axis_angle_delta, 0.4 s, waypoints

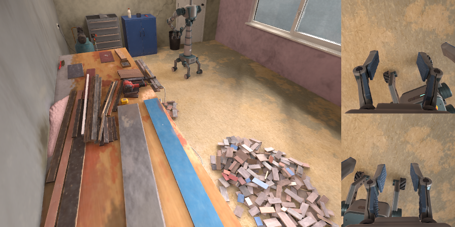R 460 -121 619, 37 6 -93, 19 -98 1, 44. L 478 -5 625, 34 -16 -93, -42 -91 0, 68. Base. Camera -3021 2678 1950, 64 -47 -61, -59 -80 0

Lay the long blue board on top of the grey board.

right position: 0.0 0.0 0.0; rotation: 0.96 0.28 0.08 0.1
left position: 0.0 0.0 0.0; rotation: 0.91 0.41 0.05 0.1
base: -6.8 3.3 0.8
